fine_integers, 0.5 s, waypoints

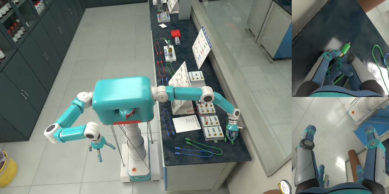R 401 -120 1186, 0 0 -100, 0 100 0, 126, tips 0 -73 123, 72 0 123, 0 72 123, -72 0 123. L 229 801 863, 62 -6 -78, 78 -5 63, 0, tips 0 -16 97, 7 0 124, 0 16 73, -9 0 125. Base. Camera 942 216 2226, -67 -4 -74, 4 100 -8
40078,-11994,118623,1,-31399,1,12610,0,-7259,12320,7238,0,12328,0,7240,12327,-7239,0,12327,22899,80084,86330,18812,17506,6005,0,0,-1597,9692,654,0,12442,0,1596,7285,-949,0,12464,0,0,0

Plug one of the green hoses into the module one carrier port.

40071,-11985,118625,2,-31402,0,12610,0,-7253,12323,7235,0,12329,0,7235,12329,-7235,0,12329,22912,80059,86264,18812,17507,5993,0,0,-2332,8517,391,0,12005,0,1753,7880,649,0,11418,18,0,-5
